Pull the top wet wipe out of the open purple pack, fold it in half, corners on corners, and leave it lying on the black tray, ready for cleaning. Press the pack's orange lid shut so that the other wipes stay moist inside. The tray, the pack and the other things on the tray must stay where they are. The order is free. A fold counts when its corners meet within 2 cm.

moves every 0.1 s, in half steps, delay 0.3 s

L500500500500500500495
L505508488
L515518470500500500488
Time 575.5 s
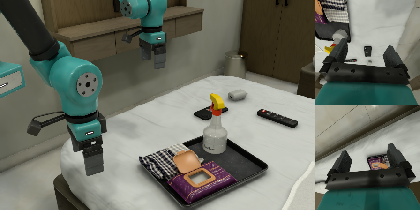C526 R455613407500600500453500588094 L492595522500600500454500589094

L530534444500498500500
L542550418498496499485
L551560404
L552560399498498499484
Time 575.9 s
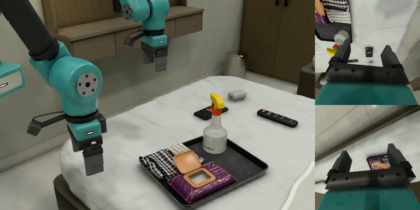C526 R455613407500600500453500588094 L494597517500600500454500589077

L552562397498496499500
L554562397498496499484
L554562397
L554562399497498497485
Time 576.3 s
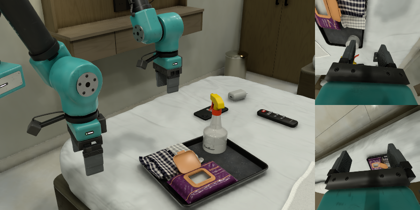C526 R455613407500600500453500588094 L505610496501600498452502588053

L552562399
L554562397498496499487
L550564406
L542572418500498498497
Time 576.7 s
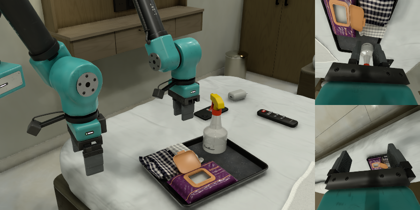C526 R455613407500600500453500588094 L517624473502600497450504586029

L532580437
L522582462
L512578481498498499500
L505566495
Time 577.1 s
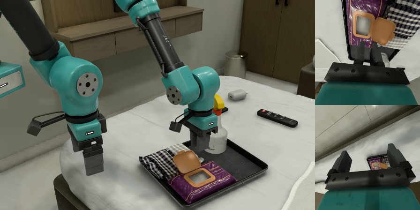C526 R455613407500600500453500588094 L527639454502600496448504585018

L502542501500500498500
L500516500
L502502500
hold
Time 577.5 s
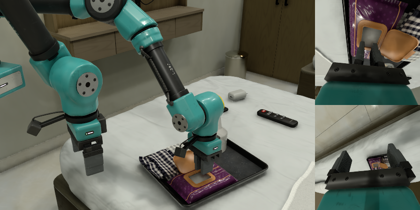C526 R455613407500600500453500588094 L529655450502600495447505585018

hold
L498502500
L494504501
L492508502
L494508499
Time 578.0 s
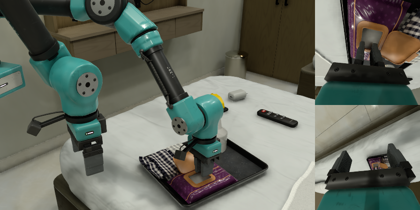C526 R455613407500600500453500588094 L529656450503600496448505585018

L494510499
L498510500
L500512500
L500510500
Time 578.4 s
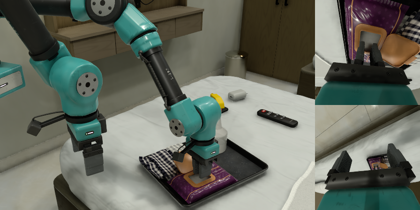C526 R455613407500600500453500588094 L528658450503600496448505585018

L500510500
L500512500
L500512500
L502512500
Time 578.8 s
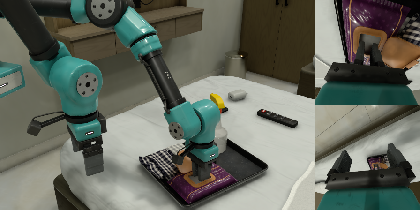C526 R455613407500600500453500588094 L527660450503600496448505585018

L502510500
L500510500
L500510500
L500512500
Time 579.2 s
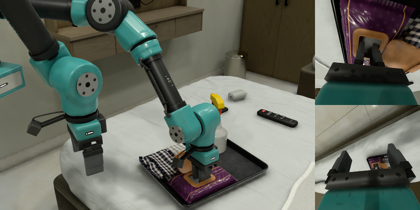C526 R455613407500600500453500588094 L528663450503600496448505585018

L500512500
L500500500500500500497
L498500500500500500509
hold
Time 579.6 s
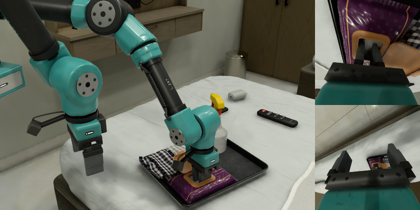C526 R455613407500600500453500588094 L528664450503600496448505585018

hold
hold
hold
hold
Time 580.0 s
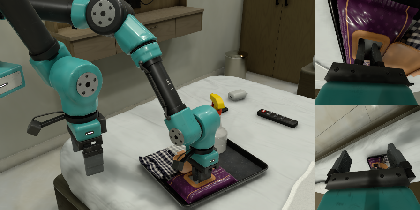C526 R455613407500600500453500588094 L528664450503600496448505585017

L500504500
hold
L500506500
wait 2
L498506499500502500493
hold
L500508500500500500495
hold
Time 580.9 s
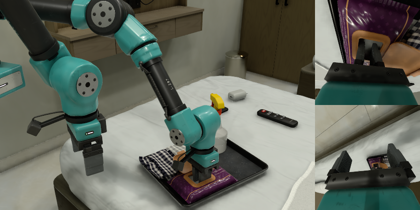C526 R455613407500600500453500588094 L528664450503600496448505585016

L498508500500500500497
hold
hold
L498508499
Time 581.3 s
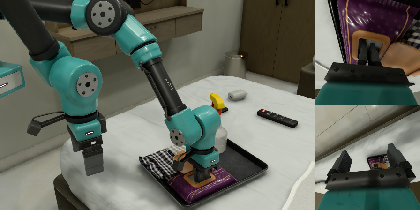C526 R455613407500600500453500588094 L528664450503600496448505585006

L498508499500500500497
hold
L496510501
hold
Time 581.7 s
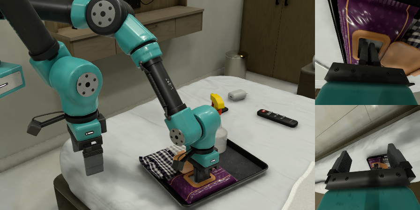C526 R455613407500600500453500588094 L528664450503600496448505586004

hold
hold
L496494501
L496480501
L500470500
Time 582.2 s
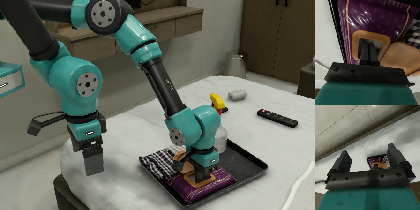C526 R455613407500600500453500588094 L528664450503600495448506586002

L500466500
L500466500
L500466500
L500466500500498502500
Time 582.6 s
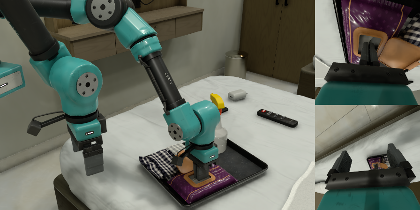C526 R455613407500600500453500588094 L527660450503600496448505586002

L498468500
L500466500
L500466500
L500458500
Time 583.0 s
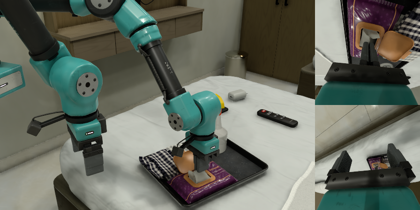C526 R455613407500600500453500588094 L527652450502600496448505585002

L498450500
L498434500
L500422500
L500416498
